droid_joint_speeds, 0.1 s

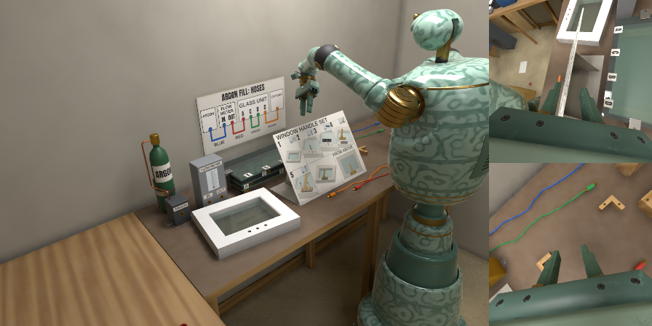R joints 105 56 -116 136 -158 104 -97, 406 -270 168, 42 -25 -87, -50 -86 1, 38. L joints 124 3 -141 63 -102 140 -118, 480 202 306, -43 50 -75, 87 -1 -50, 34. Torso joints 400. Base. Camera -529 1209 749, 75 -50 -43, -58 -81 -9

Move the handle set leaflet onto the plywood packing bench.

[0.00, -0.01, 0.00, -0.01, 0.00, 0.01, 0.00, 0.66, -0.12, 0.27, 0.31, 0.52, 0.01, -0.34, 0.70, 0.69, 0.000, 0.000, 0.000, 0.00]
